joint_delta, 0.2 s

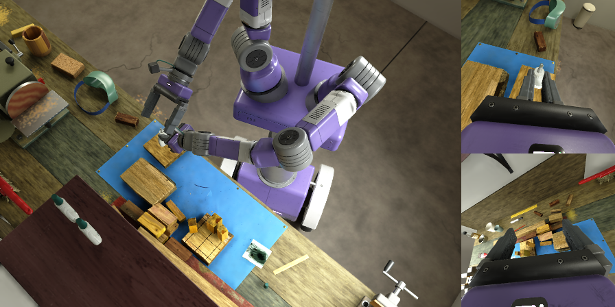R joints 53 -24 27 146 -44 -12 -132, 387 -326 398, 81 -19 -55, -38 -88 -27, 94. L joints -17 91 42 83 139 -12 -45, 287 -386 118, -22 -77 -60, -96 28 0, 19. Torso joints 323. Camera 902 66 1424, -43 -15 -89, -35 94 2

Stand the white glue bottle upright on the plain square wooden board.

R501500502500501500500500 L500500500500500500500494
